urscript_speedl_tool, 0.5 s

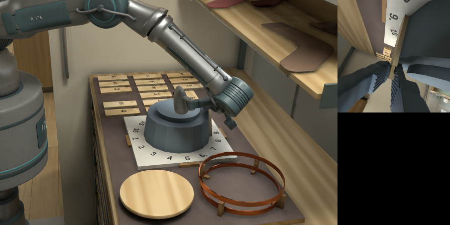R 142 569 1162, -15 50 85, -97 10 -23, 8. Base. Camera 701, 2 46 89, 100 -5 0

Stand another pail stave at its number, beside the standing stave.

speedl(in_tool([0.001, 0.003, 0.000, 0.00, 0.00, 0.00]), a=5)
rq_move(197)
set_base([0.000, 0.000, 0.000])
